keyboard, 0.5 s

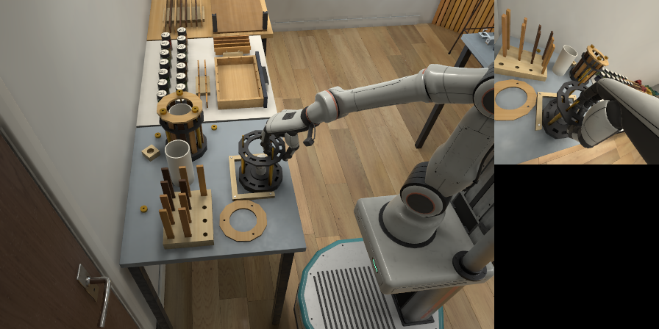R 109 965 842, 0 100 -1, -88 0 48, 27, tips 21 44 176, 33 92 178, 9 93 178, -14 61 80, -31 59 72. Base. Camera 1950, 0 77 64, 100 0 0

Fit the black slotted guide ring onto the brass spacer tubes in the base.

> z8 thumb -2 -31 9 index 1 19 5 middle 1 18 6
